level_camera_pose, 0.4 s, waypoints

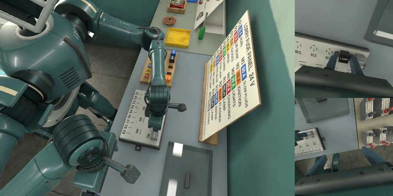R -110 476 108, 0 100 0, -21 0 -98, 110. L 28 674 333, 0 100 0, -23 0 -97, 37. Base. Camera 726, -1 82 57, 100 2 0
R473619277500600500479500402110 L507668333500600500477500403037 B500500500

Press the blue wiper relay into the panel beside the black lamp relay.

L507666333500600500477500403037
